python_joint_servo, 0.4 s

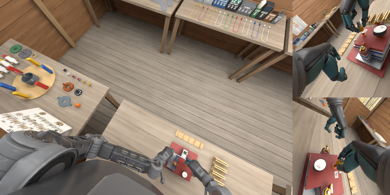R joints 6 86 -84 117 81 7 -48, 161 -320 177, -1 1 -100, 52 85 0, 15, tips 15 32 124, 24 62 126, 5 61 125, -10 43 56. L joints -1 6 -83 92 -33 -64 61, 158 -156 151, 0 1 -100, -86 52 0, 18, tips 17 -24 107, 17 -70 108, 6 -43 74, -10 -40 66. Torso joints 740. Base. Camera 208 24 997, 30 15 -94, 44 -90 0
right.servo_j([0.112, 1.503, -1.462, 2.034, 1.410, 0.128, -0.834])
right.gripper.move(0.015)
right.move_thumb(0.015, 0.032, 0.124)
right.move_index(0.024, 0.062, 0.126)
right.move_middle(0.005, 0.061, 0.125)
right.move_ring(-0.010, 0.043, 0.056)
left.servo_j([-0.025, 0.113, -1.453, 1.597, -0.569, -1.123, 1.063])
left.gripper.move(0.018)
left.move_thumb(0.017, -0.024, 0.107)
left.move_index(0.017, -0.070, 0.108)
left.move_middle(0.006, -0.043, 0.074)
left.move_ring(-0.010, -0.040, 0.066)
torso.move(0.740)
base.move(0.000, 0.000, 0.000)

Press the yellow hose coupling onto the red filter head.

right.servo_j([0.110, 1.495, -1.469, 2.022, 1.381, 0.137, -0.809])
right.gripper.move(0.000)
right.move_thumb(0.016, 0.045, 0.120)
right.move_index(0.022, 0.054, 0.124)
right.move_middle(0.006, 0.055, 0.122)
right.move_ring(-0.010, 0.042, 0.056)
left.move_thumb(0.018, -0.024, 0.107)
